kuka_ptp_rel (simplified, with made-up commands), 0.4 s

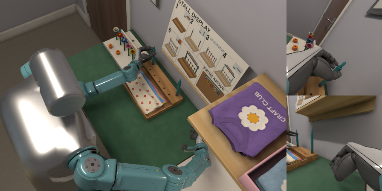R joints 76 35 -121 51 44 40 85, 611 -190 77, 8 74 -67, 90 24 37, 0, tips 21 44 80, 18 47 124, 6 44 75. L joints 26 0 -10 81 -57 -49 150, 664 277 158, 97 -9 -21, -6 -99 13, 21, tips 16 -29 124, 21 -64 126, 4 -64 125. Torso joints 314. Base. Camera 64 -550 1399, 28 42 -86, 85 -53 2

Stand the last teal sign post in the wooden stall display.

L: PTP_REL {A1 0.02, A2 0.04, A3 -0.85, A4 2.38, A5 -3.78, A6 -0.10, A7 0.37}
L: GRIP(20.3)
